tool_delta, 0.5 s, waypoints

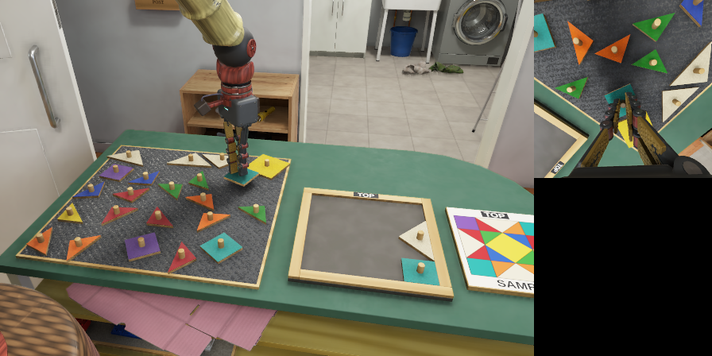R -67 518 842, 0 100 0, -54 0 84, 10. Camera 1430, -1 55 84, 100 1 0

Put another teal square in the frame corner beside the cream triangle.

R432419475500500486497
